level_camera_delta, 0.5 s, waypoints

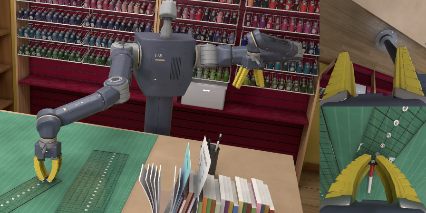R -369 917 1555, -1 100 -5, -99 0 15, 9. L 490 648 2103, 0 100 0, -93 0 -38, 110. Camera 927, 3 35 94, 100 -8 0

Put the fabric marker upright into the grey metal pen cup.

R500482500500500500498 L500500500
